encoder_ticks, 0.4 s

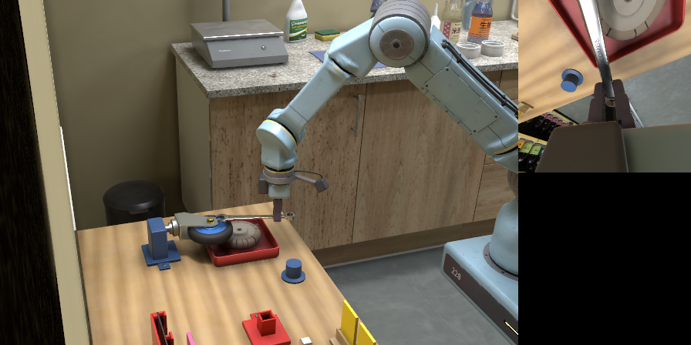R joints 22 43 -17 104 9 42 -45, 490 -285 100, 1 0 -100, -28 -96 0, 12. Torso joints 546. Base. Camera 904 829 795, -28 -85 -45, -95 31 2
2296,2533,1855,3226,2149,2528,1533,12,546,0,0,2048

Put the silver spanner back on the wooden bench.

2299,2530,1856,3234,2150,2522,1531,0,546,0,0,2048
